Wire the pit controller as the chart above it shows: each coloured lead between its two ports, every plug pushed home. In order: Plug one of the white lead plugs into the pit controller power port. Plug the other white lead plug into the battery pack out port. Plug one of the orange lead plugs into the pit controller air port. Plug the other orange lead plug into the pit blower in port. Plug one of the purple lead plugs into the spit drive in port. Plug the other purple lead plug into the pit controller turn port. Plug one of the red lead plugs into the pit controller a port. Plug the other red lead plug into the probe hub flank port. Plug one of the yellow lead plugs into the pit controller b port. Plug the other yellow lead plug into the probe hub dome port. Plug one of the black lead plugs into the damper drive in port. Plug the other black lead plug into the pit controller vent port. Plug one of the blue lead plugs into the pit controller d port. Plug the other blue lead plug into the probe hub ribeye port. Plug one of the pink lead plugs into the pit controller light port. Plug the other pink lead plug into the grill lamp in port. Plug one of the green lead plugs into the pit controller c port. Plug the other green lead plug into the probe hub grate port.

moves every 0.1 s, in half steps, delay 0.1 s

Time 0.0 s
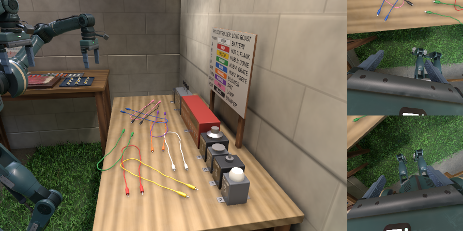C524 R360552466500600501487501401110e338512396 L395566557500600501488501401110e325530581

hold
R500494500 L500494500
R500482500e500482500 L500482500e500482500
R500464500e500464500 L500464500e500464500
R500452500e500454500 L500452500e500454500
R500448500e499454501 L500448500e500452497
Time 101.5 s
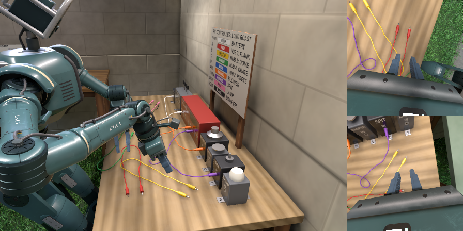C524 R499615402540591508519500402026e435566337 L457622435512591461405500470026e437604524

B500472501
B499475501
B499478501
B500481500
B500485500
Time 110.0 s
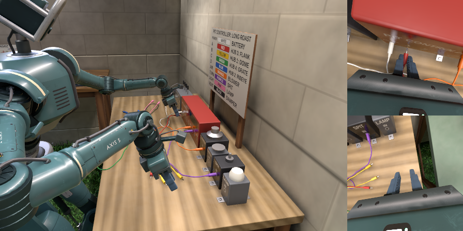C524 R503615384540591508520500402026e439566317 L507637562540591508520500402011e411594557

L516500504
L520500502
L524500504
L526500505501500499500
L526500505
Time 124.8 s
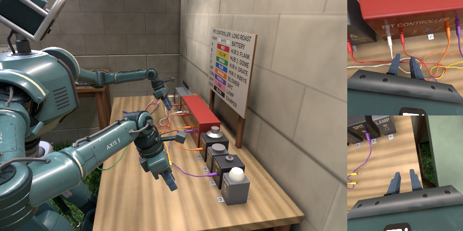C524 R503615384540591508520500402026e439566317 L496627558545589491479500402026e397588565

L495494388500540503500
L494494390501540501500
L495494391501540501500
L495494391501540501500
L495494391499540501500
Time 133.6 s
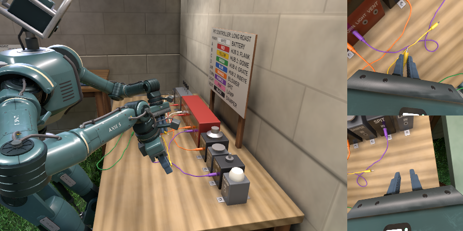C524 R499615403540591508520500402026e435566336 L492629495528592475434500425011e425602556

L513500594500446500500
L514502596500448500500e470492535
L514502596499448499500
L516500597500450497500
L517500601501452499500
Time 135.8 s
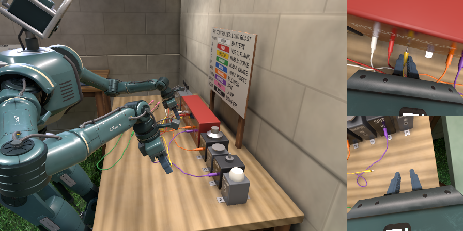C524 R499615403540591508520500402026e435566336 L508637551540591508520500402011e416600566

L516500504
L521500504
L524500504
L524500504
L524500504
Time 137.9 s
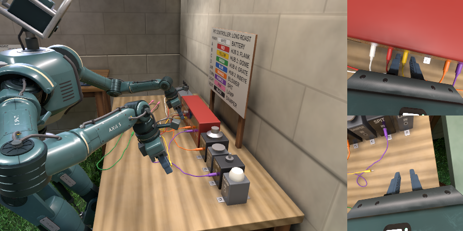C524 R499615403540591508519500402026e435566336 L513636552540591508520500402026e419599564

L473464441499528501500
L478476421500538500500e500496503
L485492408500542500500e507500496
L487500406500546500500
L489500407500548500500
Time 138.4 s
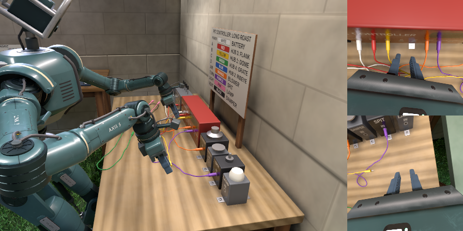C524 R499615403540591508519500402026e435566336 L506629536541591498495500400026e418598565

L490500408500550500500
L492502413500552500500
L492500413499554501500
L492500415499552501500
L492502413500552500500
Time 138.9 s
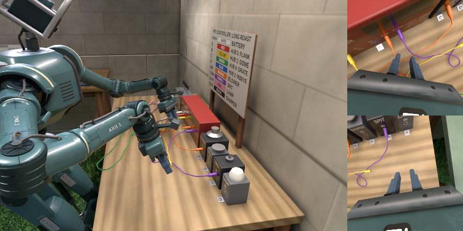C524 R499615403540591508519500402026e435566336 L504629512535591480450500414026e423599560

L493500414499552499500
L493500414499552499500
L492500413500550500500
L492500410500548500500
L493502408500546500500
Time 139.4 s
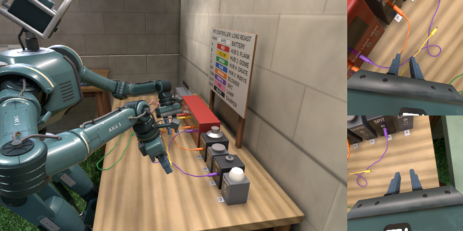C524 R499615403540591508519500402026e435566336 L502630488522591465415500447026e432598549

L493502405500544500500
L492504404500540500500
L492514410500532500500
L491528420501524499500
L494528442500514497500
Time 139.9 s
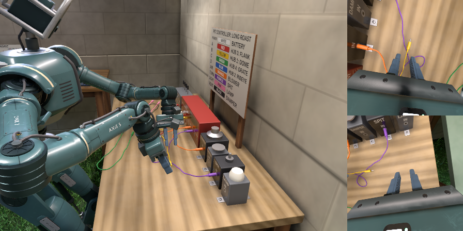C524 R499615403540591508519500402026e435566336 L500631463506591460402499483026e441596532

L495522465
L498512484
hold
hold
hold
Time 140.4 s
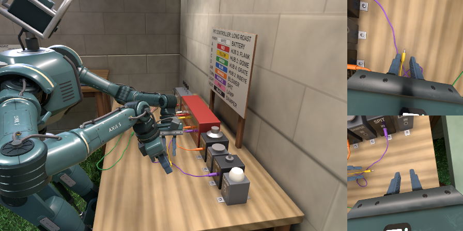C524 R499615403540591508520500402026e435566336 L499636454505591460401500489026e441597525

hold
L502500489501498501491
L505500477504498501500
L506498473507498501500
L506500476506496500500
L505508486503498500500
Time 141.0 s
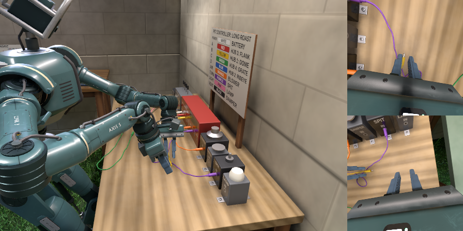C524 R499615403540591508519500402026e435566336 L500636450505593463401500487017e443595521

L503518494
L500526500
L500532500
L500532500
L500528500
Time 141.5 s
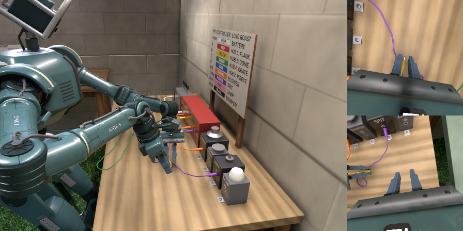C524 R499615403540591508519500402026e435566336 L500643449505593463401500487017e442597518

L500522500
L500514503
L499504513
L496500524
L495500528
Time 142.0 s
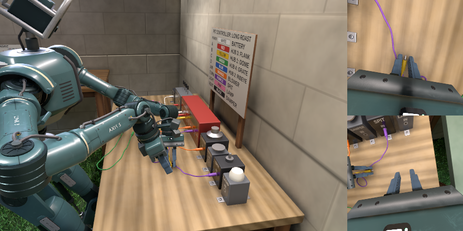C524 R499615403540591508520500402026e435566336 L500646450505593463401500487017e441598518

L495500528
L498500517
hold
hold
L500500500500500500483
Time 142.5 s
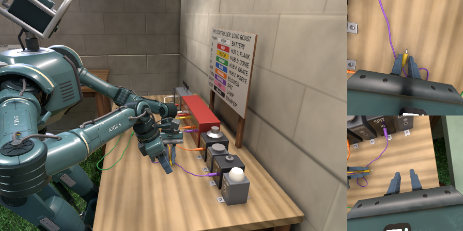C524 R499615403540591508520500402026e435566336 L499646455505593463401500487017e440600523

hold
hold
hold
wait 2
L500484500
L500464503500498500500
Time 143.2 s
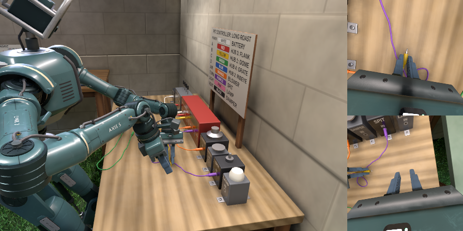C524 R499615403540591508519500402026e435566336 L499646455505593463401500487011e440600523

L499434510500492500500e512474519
L496418524500486500500
L495438561499482501500
L493474595499478501500
L492494613499476501500
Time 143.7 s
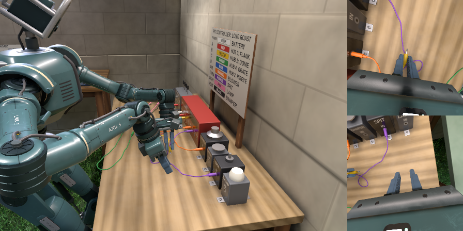C524 R499615403540591508520500402026e435566336 L499631461509593464403500478011e441595531

L489500614500474500500
L491502612500472500500
L491502612499470501500
L492500611499468501500
L492502611500468500500
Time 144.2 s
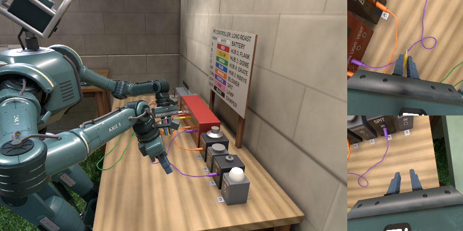C524 R499615403540591508520500402026e435566336 L496630494518592466413500451011e426598557

L490502609500468500500
L490500609500466500500
L490500609500464500500
L490502609500464500500
L492502608500466500500
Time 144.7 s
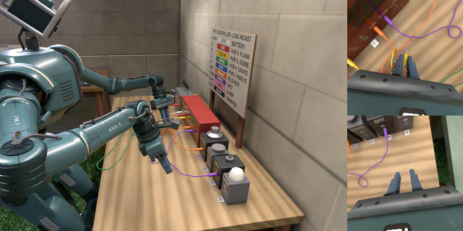C524 R499615403540591508520500402026e435566336 L493630524528592474432500426011e412597571

L492502611500464500500
L490502609500464500500e453478538
L492500608500464500500
L492500611500464500500
L492502611499466499500
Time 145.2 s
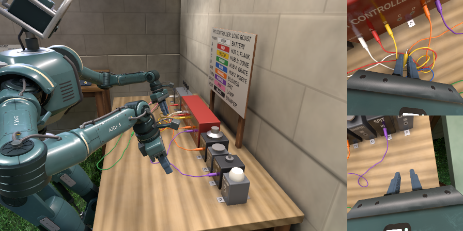C524 R499616403540591508520500402026e435566336 L491630550535592483457500410011e402593579

L492502611500466500500
L492502611500466500500
L493500612501468499500
L492500613501470499500
L493500615500470500500
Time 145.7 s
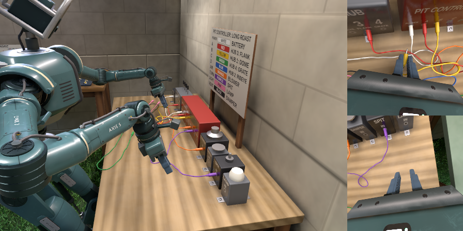C524 R499615403540591508520500402026e435566336 L489630580540592494487499401011e394588584

L493500615500472500500
L495500616503474500500
L498504613503476500500
L513522594501480499500
L528536570501486499500
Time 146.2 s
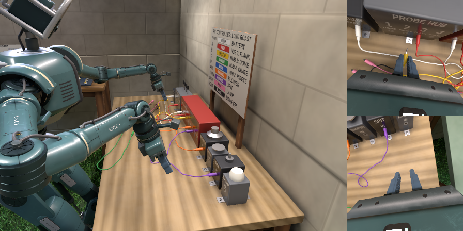C524 R499615403540591508520500402026e435566336 L488630611540592504512499401011e395586585

L535536539
L530524515
L517512502
hold
hold
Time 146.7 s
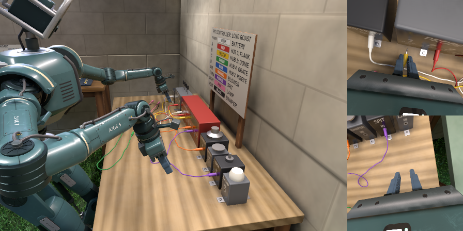C524 R499615403540591508519500402026e435566336 L494637621540591507519500402011e407587580

L501500499
hold
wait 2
L504496501500496500500
L507492504
L507494504501496501500
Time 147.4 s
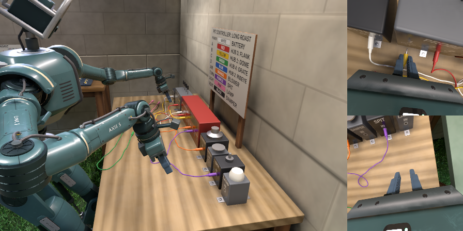C524 R499615403540591508520500402026e435566336 L495637621540591508520500402011e408587579

L507498501
L511500502500500500500
L517500502
L521500504
L524498506
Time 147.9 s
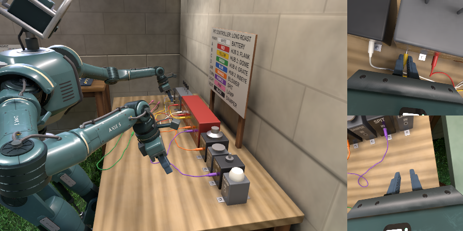C524 R499615403540591508520500402026e435566336 L498636622539592508521500402011e412585578

L527498506
L526498505
L523500505
hold
L506500503
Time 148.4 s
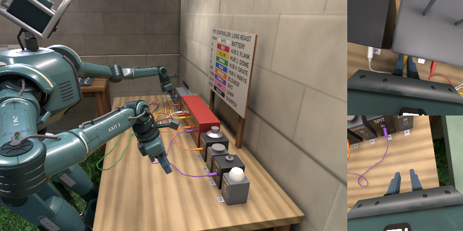C524 R499615403540591508520500402026e435566336 L500636622537592507521499402011e420581574

L499500501
L497500500
hold
hold
hold
hold
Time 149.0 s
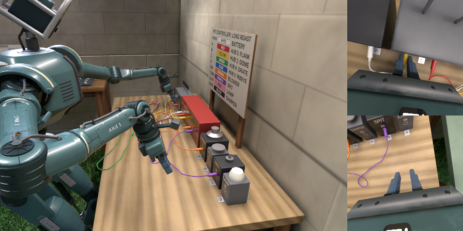C524 R499615403540591508519500402026e435566336 L500636622540591508521500402011e416584576

L497498500
hold
hold
L500498500
L501498501500500500515
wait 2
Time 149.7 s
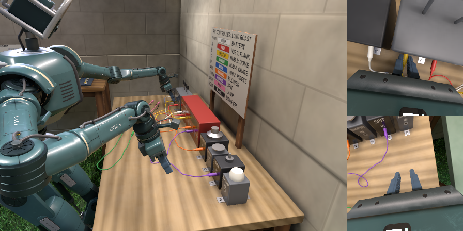C524 R499615403540591508520500402026e435566336 L500636622540591508521500402021e416583576

hold
L499498499
L489486498
L476472494500504500500
L464462483500520500500
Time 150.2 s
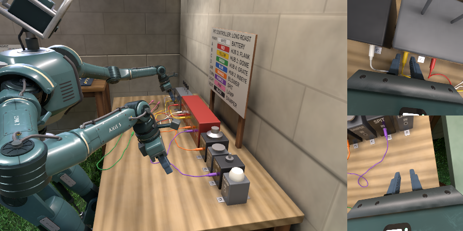C524 R499616403540591508520500402026e435566336 L499634622540591508521500402026e415584577

L451464470500540500500
L446474461500556500500e434494532
L446486455499562501500
L451492453497566500500
L453494453497570500500
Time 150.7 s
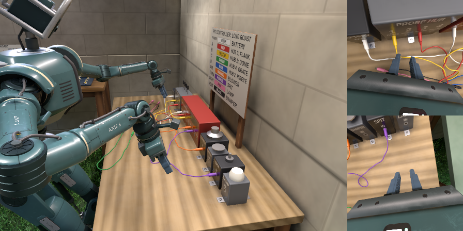C524 R499615403540591508520500402026e435566336 L486627613539592492478500402026e398584585

L456494456499570499500
L459494456499570499500
L459494459500570500500
L461494457500572500500
L461494457499570501500
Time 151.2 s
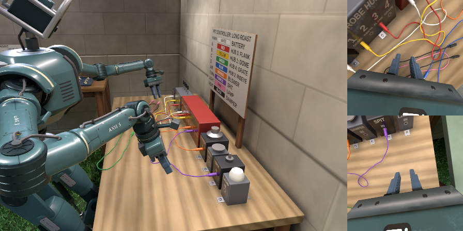C524 R499615403540591508519500402026e435566336 L473625600524591468419500441026e393583587

L462494456499568501500
L460494452500568500500
L459494450500568500500
L456494448500566500500
L453492445499562499500
